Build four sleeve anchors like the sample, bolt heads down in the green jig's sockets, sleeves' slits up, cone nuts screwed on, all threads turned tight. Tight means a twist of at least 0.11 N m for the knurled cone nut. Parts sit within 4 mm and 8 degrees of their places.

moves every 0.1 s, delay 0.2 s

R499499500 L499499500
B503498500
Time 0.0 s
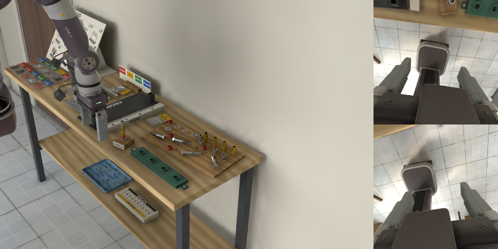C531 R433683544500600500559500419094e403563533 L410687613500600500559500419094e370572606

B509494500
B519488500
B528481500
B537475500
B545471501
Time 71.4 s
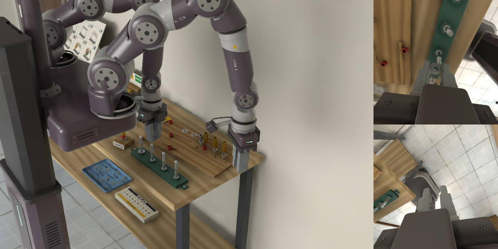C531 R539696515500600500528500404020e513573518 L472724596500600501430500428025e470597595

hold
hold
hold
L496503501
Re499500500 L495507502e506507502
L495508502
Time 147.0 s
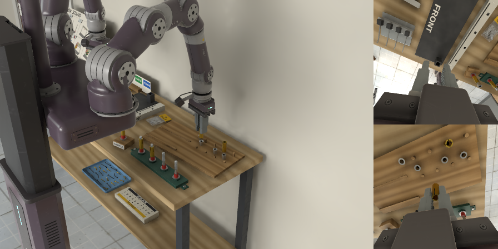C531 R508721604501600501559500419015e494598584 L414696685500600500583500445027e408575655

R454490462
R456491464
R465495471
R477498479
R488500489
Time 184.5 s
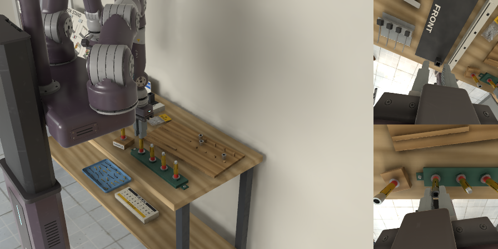C531 R459728610500600500556500417015e459601600 L414696685500600500583500444027e408575655

R500499499500554500500
R500499499501553500500e500501502
R499500499501553500500e500501502
R499499499501553500500e500501502
R500499500501554501500
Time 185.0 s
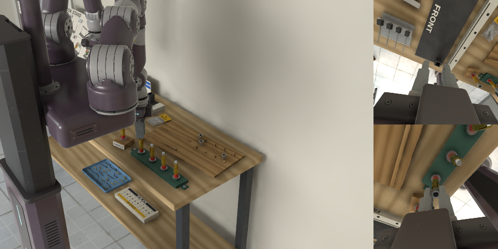C531 R460728610500600500471500404015e459601600 L414696685500600500583500444027e408575655

R500499499501554501500
R500499499500553500500
R499499499500549500500
R499499499500532500500
Re500500504
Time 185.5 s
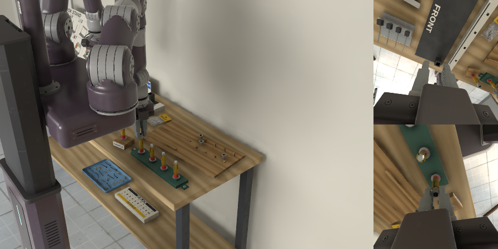C531 R460728610500600500405500469015e459601600 L414696685500600500583500444027e408575655

hold
hold
R500500498501500500510
R500500498501500500509
R500499499
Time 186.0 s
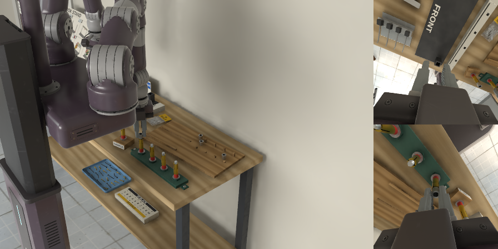C531 R459728610500600501402500480025e459602600 L414696685500600500583500444027e408575655

hold
R500499498500497500500
R500499498500478500500
R500500498500458500500
R499500498500448500500
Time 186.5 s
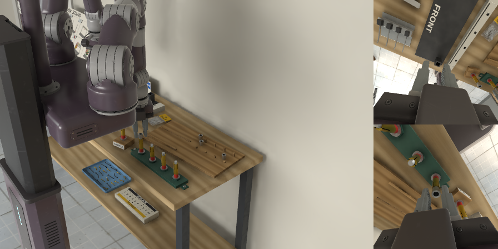C531 R460728610500600501408500460024e459601600 L414696685500600500583500444027e408575655

R499499498500446500500
R500499498500446500500
R500500498500447500500
R500500499501447500500
R500499498501446500500
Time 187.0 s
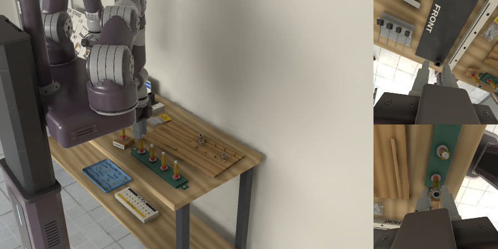C531 R459728610500600500473500404024e459602600 L414696685500600500583500444027e408575655

R500499498500446500500
R500499498500447500500
R500500498500447500500
R500499498501446500500
R499500497501446500500
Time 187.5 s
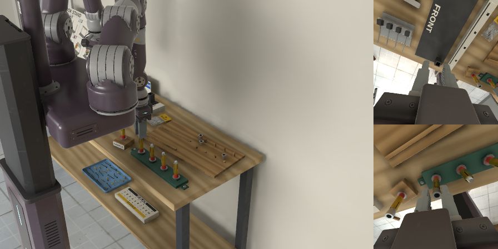C531 R460728610499600500565501424024e459601600 L414696685500600500583500444027e408575655

R499499497501447500500
R500499498500447499500
R500500498500446499500
R500500498500446500500
R500499498500447500500
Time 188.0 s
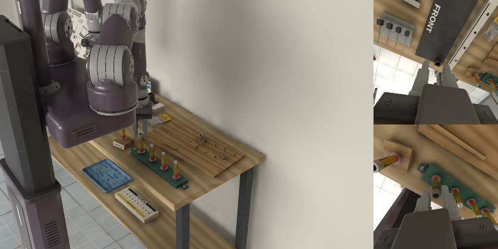C531 R459728610500600501599500512024e459602600 L414696685500600500583500444027e408575655

R500499498501447500500
R499500498501447500500
R500500498501447500500
R500500498500446500500
R500499498500446500500
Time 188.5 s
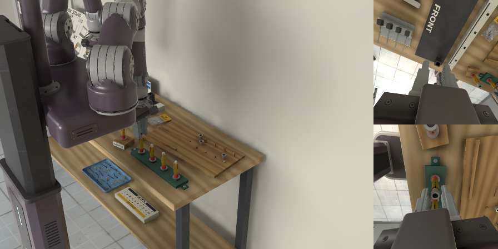C531 R459728610500600501537499593024e458602599 L414696685500600500583500444027e408575655

R500499498500447500500
R500499499501447501500
R500499499500447501500
R500499499500446500500
R500500499500450500500
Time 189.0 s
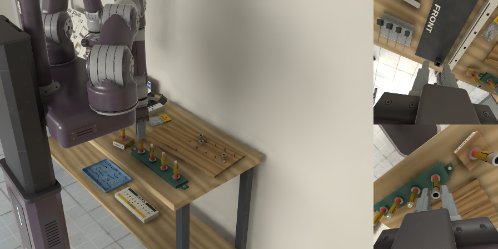C531 R459728610500600501451499587024e459601600 L414696685500600500583500444027e408575655

R500499499500468500500
Re498504478
Re498504478
Re498505478
hold
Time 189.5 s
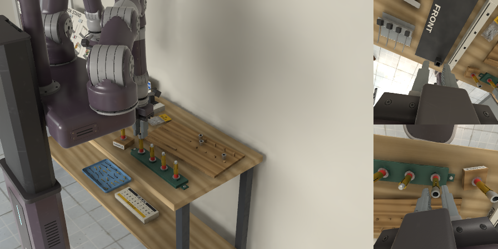C531 R460728610500600500416500555024e459601600 L414696685500600500583500444027e408575655

hold
R499500498500500500476
hold
hold
hold
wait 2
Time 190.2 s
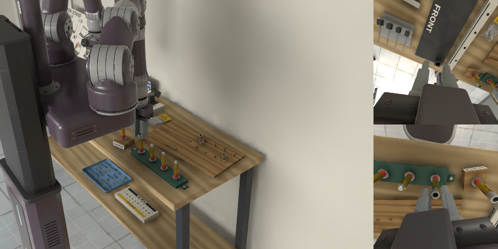C531 R459728610500600500416500555015e459602600 L414696685500600500583500444027e408575655

R500499499501504500500
R500499499500522500500
R500499499500541500500
R500499499500552500500
R500499499500554500500
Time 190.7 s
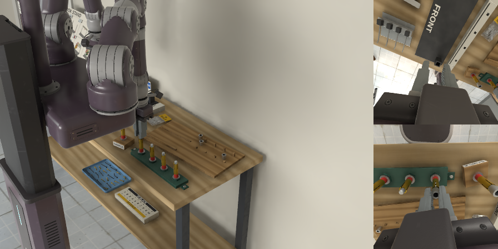C531 R459728610500600500436499577015e459602600 L414696685500600500583500444027e408575655

R500499499500554500500
R500499498500553500500
R500499498500553500500
R500499498500554500500
R499499499500554500500
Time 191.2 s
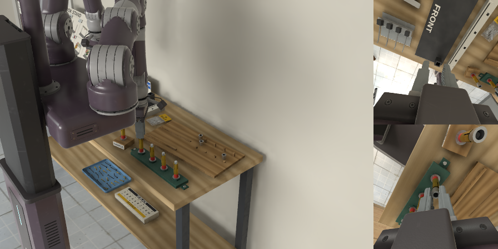C531 R460728610500600500529500596015e459602600 L414696685500600500583500444027e408575655

R499499499500553501500e500500502
R499499499500553501500e501500502
R500499499500554501500e501501502
R500499499501554501500e501501504
R500499499501553501500e501500504
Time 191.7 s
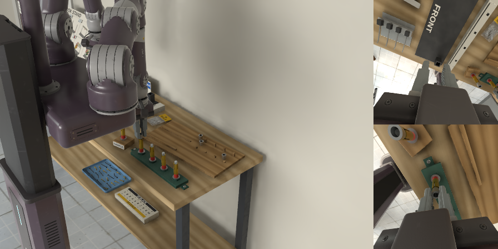C531 R460728610500600500598500519015e458602600 L414696685500600500583500444027e408575655

R499499499501553500500e501500502
R499499499501554500500e501500502
R500499499501554501500e501500503
R500499499501554501500e503500502
R500499499501554500500e501500502
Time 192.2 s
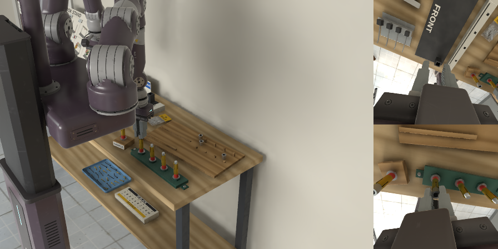C531 R460728610500600500571500430015e459602600 L414696685500600500583500444027e408575655

R499499499501554500500e500499502
R499499500501554500500
R500499500501554500500
R500499499501554500500
R500499500500554500500
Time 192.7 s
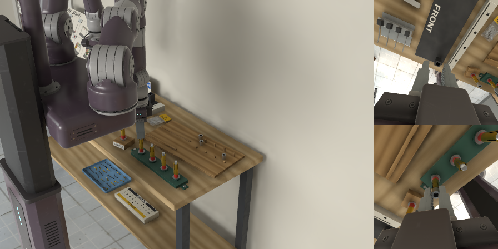C531 R459728609500600500490500400015e459602600 L414696685500600500583500444027e408575655

R500499500500554500500
R500499500500553500500
R500499499501553500500
R500499499501550500500
R500499499500532500500
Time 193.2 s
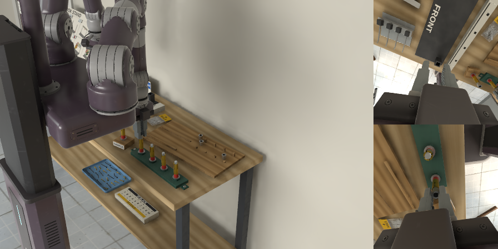C531 R459728610500600500412500453015e459602600 L414696685500600500583500444027e408575655

R500499500500512500500
hold
hold
hold
hold
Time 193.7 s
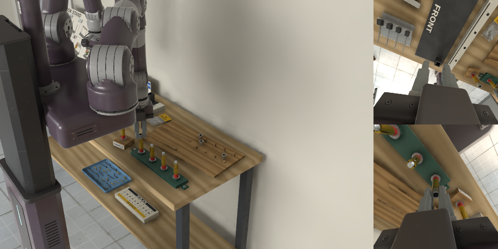C531 R459728609500600500402500480015e459602600 L414696685500600500583500444027e408575655

hold
R500499501
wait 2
R500499500501500500510
R500499500501500500509
hold
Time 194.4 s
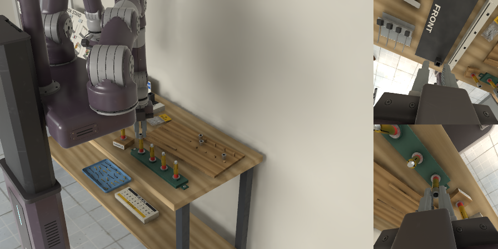C531 R460728610500600501402500480025e459602600 L414696685500600500583500444027e408575655

hold
R500500498500496500500
R500499498500478500500
R499499499500459500500
R499499499500448500500
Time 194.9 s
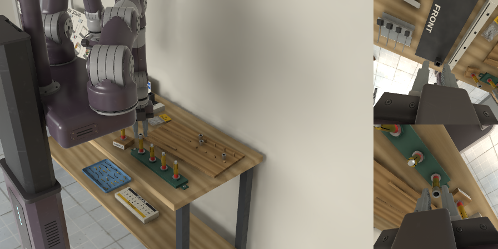C531 R460728610500600501408500460024e459602600 L414696685500600500583500444027e408575655

R500500498500446500500
R500499498500446500500
R500500498500447500500
R500500498501446500500
R500500498501446500500
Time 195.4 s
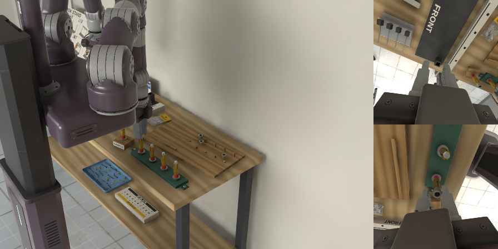C531 R459728610500600500473500404024e459602601 L414696685500600500583500444027e408575655

R500499498501447500500
R499499498500447500500
R499499498500447500500
R500500497500446500500
R500500498500446500500
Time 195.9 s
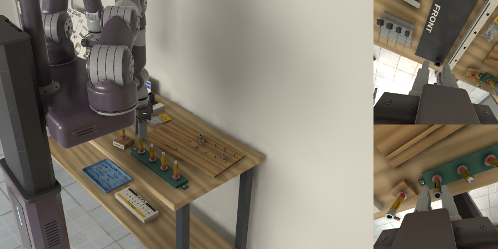C531 R459728610499600500565501424024e459602600 L414696685500600500583500444027e408575655

R500499498501447500500
R500499498501447500500
R500499498501447499500
R500500497500446499500
R499500498500446500500
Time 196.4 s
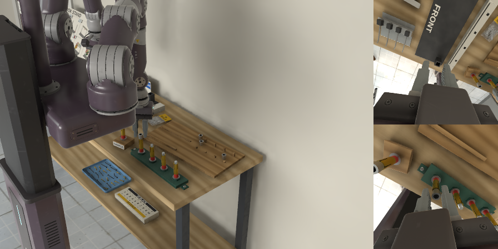C531 R460728610499600501599500512024e459602600 L414696685500600500583500444027e408575655

R500500498500447500500
R500499498501447500500
R500499498501447500500
R500499498501446500500
R500499498500446500500
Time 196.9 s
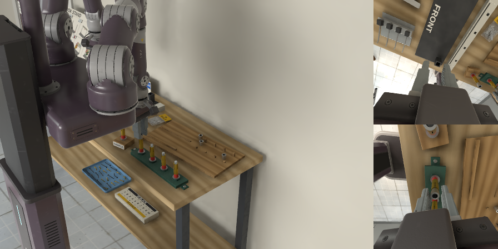C531 R460728610499600501545500589024e459602599 L414696685500600500583500444027e408575655

R500499498500447500500
R499500498500447500500
R499500499501446500500
R500500498501446500500e499501495 Le500500501
R500499498501450500500
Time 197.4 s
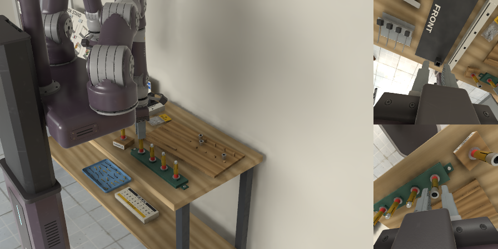C531 R459728610500600500442500582024e458602599 L414696685500600500583500444027e408575655

R500499498500469500500
R500499499500488501500
hold
R500499499
hold
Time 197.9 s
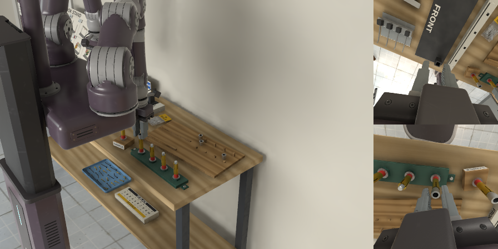C531 R459728610500600500416500554024e458602598 L414696685500600500583500444027e408575655

hold
hold
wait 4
R500499498
hold
hold
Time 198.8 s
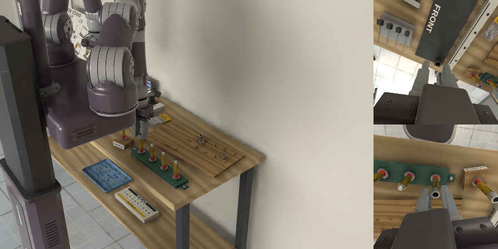C531 R459728610500600500416500555024e458602598 L414696685500600500583500444027e408575655

hold
R500500499500500500476
hold
hold
hold
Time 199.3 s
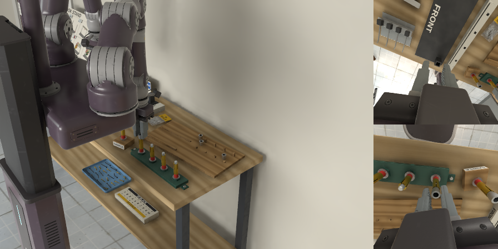C531 R460728610500600500416500555015e459602598 L414696685500600500583500444027e408575655

R500500498500512500500
R500500498500534500500
R500500499500550500500
R499500499500555500500
R499500499500556500500
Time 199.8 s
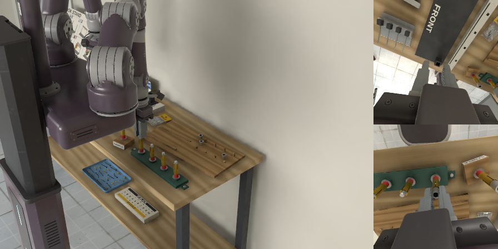C531 R460728610499600500454500589015e459602598 L414696685500600500583500444027e408575655

R499500499500556500500
R499500499500556500500
R499500499500556500500
R500500499500556501500
R500500500500555501500
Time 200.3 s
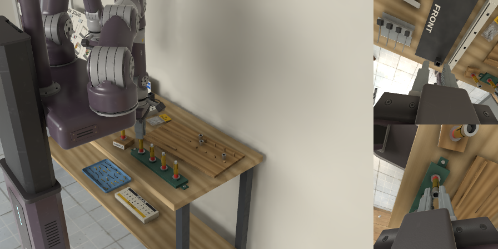C531 R460728609500600501543499590015e458602599 L414696685500600500583500444027e408575655

R500500500500556501500
R499500500500556500500
R499500500500556500500
R499500500500555501500
R500500500500555501500
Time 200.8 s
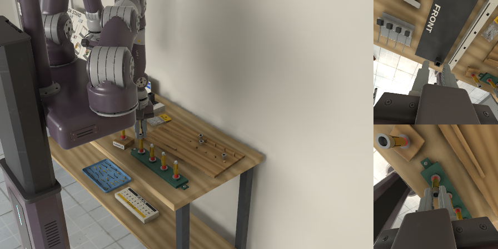C531 R459728609500600500600500500015e458602600 L414696685500600500583500444027e408575655

R500500500500555501500
R500500500500556500500
R500500500500556500500
R500500499500548500500
R500500499501533500500
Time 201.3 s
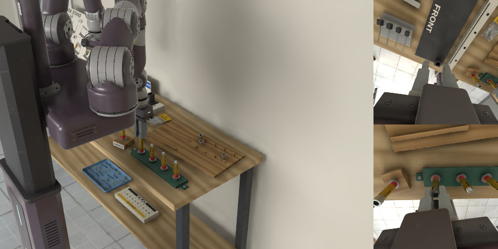C531 R459729610500600500561500421015e459602600 L414696685500600500583500444027e408575655

R500500499501523500500
R500500499500519500500
R500499500500518500500
R500500500500519500500
R500500499500519500500
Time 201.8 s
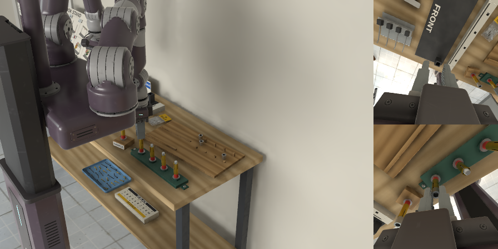C531 R460729610500600500515500401015e459602600 L414696685500600500583500444027e408575655

R500500499501519500500
R500500499501519500500
R500500499500519500500
R500499499500519500500
R500500499500519500500
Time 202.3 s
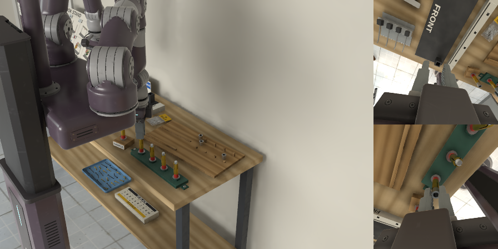C531 R460729610500600500479500402015e459602600 L414696685500600500583500444027e408575655

R500500499500519500500
R500500499500519500500
R500499498500498500500
hold
hold
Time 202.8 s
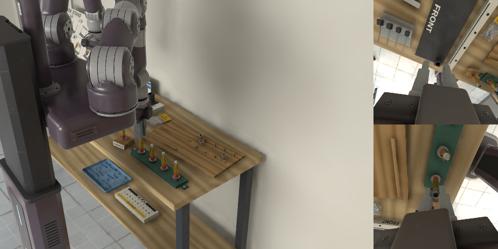C531 R460729610500600500460500408015e459602600 L414696685500600500583500444027e408575655

hold
hold
R500499498500500500512
hold
hold
hold
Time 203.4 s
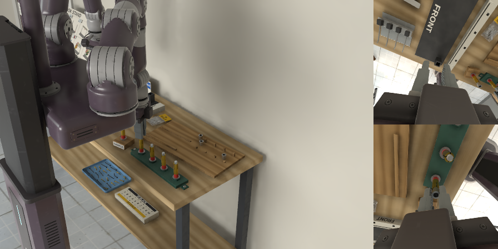C531 R460728610500600500465500406027e459602600 L414696685500600500583500444027e408575655

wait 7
R499500498500498500500
R499500498501483500500
R500499498501466500500
R500499499501457500500
R500500498500455500500
R500500498500454500500
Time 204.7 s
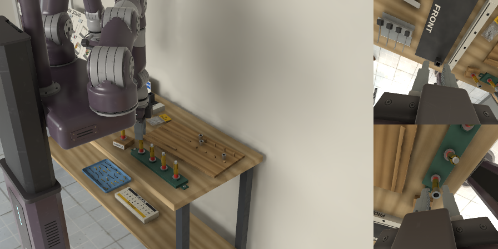C531 R460728610500600500496500400027e459602600 L414696685500600500583500444027e408575655

R500498498500457500500
R500490499500472500500
R500482498500489500500
R504484500500497500500
R510491502500497500500
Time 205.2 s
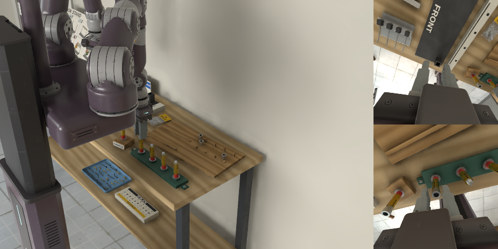C531 R460726610500600500559501419027e459598600 L414696685500600500583500444027e408575655

R514495503499496499500
R515495505499496499500
R513496506499496500500
R516498507499493500500
R523502511499487500500
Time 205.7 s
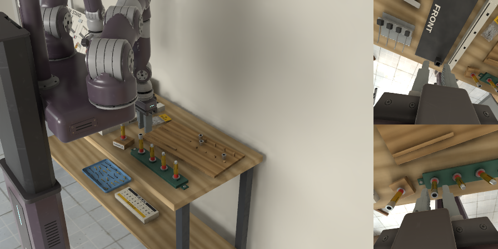C531 R466721612500600501565501424027e464595601 L414696685500600499583500444027e409573659

R530506513498483500500
R533508515497482499500
R533508516496481499500e516519487 Le494514470
R533508516495481498500e513521487
R540505513495478496500e516520488 Le495508477
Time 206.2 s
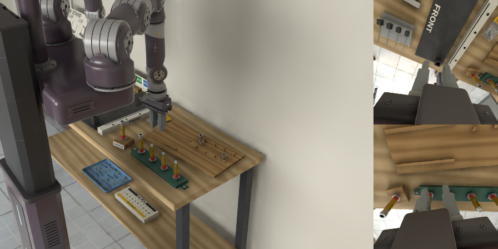C531 R479724617498600505582504442027e475600600 L414696685500600499583500444027e409573661

R542502513499478496500e518517490
R534506514500480499500e516519493 Le501499503
R532507515500481500500
R532507515500481500500
R531507513501481499500
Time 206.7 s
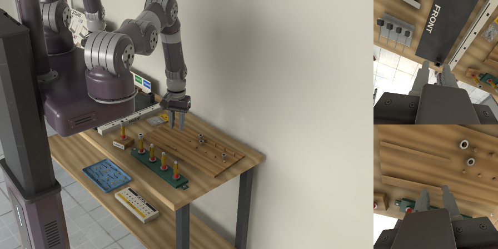C531 R496729625500600500597500474027e484610596 L414696685500600500583500444027e408575655

R531511512501482499500e514527496
R531514513500483500500e514534496 Le500501500
R526517511500487500500e510539496
R517517508501493499500
R508515503501497499500
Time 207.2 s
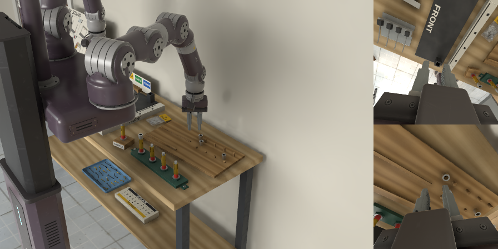C531 R513735633499600500600501507027e491626593 L414696685500600500583500444027e408575654

Re500511498 Le502498507
hold
hold
hold
R500505498
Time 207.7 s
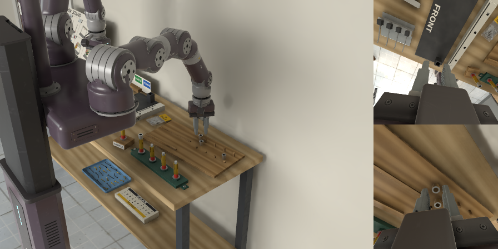C531 R516740634500600500599500511027e492632593 L414696685500600500583500445027e408575655

R500510498
R500511498
R500507499500501500500
R499504499
hold
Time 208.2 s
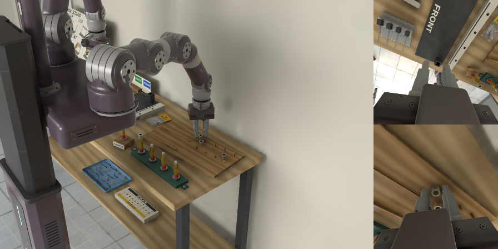C531 R516744634500600500599500510027e491637592 L414696685500600500583500444027e408575655

hold
hold
R500499498500500500473
hold
R500499499
hold
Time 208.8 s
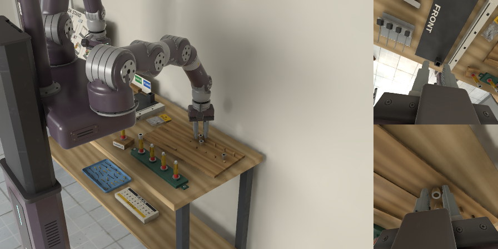C531 R516745634500600500599500510016e491638592 L414696685500600500583500444027e408575655

R500494499
R500485499
R497475496501497500500
R490468491500492500500
R483469486499488500500
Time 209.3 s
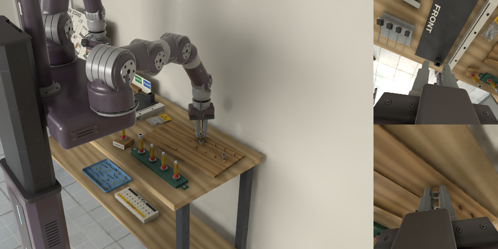C531 R516739634500600501599500512016e492631593 L414696685500600500583500444027e408575655

R479477483499484501500
R477486480499482501500
R476492479500481501500
R475494479500481500500
R475494480500481500500
